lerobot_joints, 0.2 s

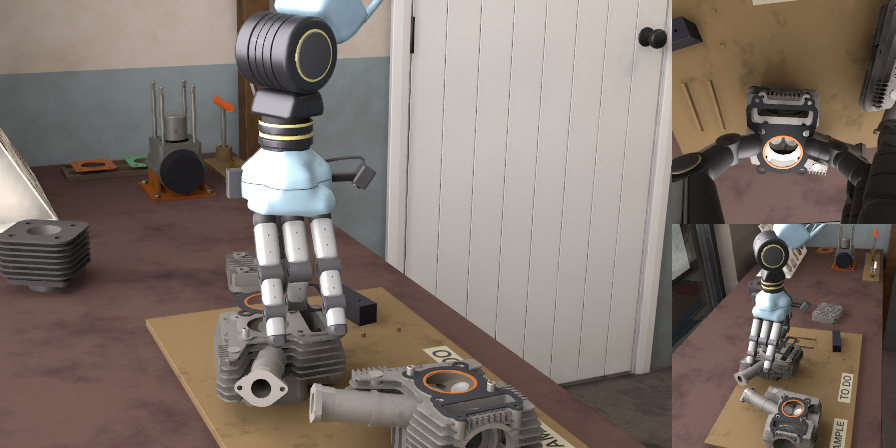R joints 27 54 52 102 -54 52 -56, 724 110 120, 1 1 -100, -29 96 1, 50, tips 0 -38 159, 30 122 160, 0 35 161, -30 107 171. Torso joints 549. Camera 621 1205 540, 4 -96 -29, -100 -4 1
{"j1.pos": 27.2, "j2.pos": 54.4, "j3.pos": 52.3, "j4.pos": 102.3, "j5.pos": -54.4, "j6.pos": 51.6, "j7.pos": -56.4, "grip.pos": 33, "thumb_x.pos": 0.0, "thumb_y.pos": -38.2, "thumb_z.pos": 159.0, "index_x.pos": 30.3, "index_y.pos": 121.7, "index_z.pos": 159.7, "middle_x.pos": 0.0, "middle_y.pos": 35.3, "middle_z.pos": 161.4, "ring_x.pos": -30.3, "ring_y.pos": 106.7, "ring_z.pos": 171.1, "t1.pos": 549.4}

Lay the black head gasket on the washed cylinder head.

{"j1.pos": 26.9, "j2.pos": 54.8, "j3.pos": 51.9, "j4.pos": 102.3, "j5.pos": -54.7, "j6.pos": 51.3, "j7.pos": -56.2, "grip.pos": 23, "thumb_x.pos": 0.0, "thumb_y.pos": -36.9, "thumb_z.pos": 158.4, "index_x.pos": 30.3, "index_y.pos": 122.0, "index_z.pos": 159.4, "middle_x.pos": 0.0, "middle_y.pos": 32.5, "middle_z.pos": 160.5, "ring_x.pos": -30.3, "ring_y.pos": 107.0, "ring_z.pos": 171.3, "t1.pos": 549.4}
